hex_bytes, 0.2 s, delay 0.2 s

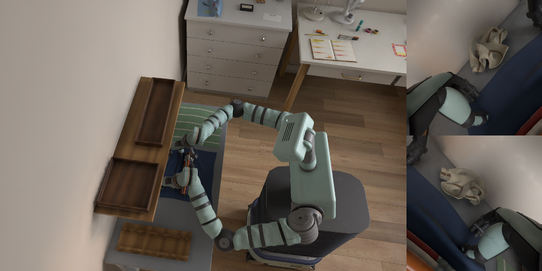R -89 1299 750, -6 100 1, -99 -6 14, 25, tips 13 24 103, 18 62 106, 4 61 106. L -118 1298 572, -5 100 0, 99 5 -14, 29, tips 13 -19 104, 18 -60 105, 3 -60 105. Base. Camera 2111, 3 83 55, 100 -4 0

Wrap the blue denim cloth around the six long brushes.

8017FC7FC800800800BD48008477FE8007D18018007D58017FF8047FC800800800C207EC7CB7F680081F800800821800800800800
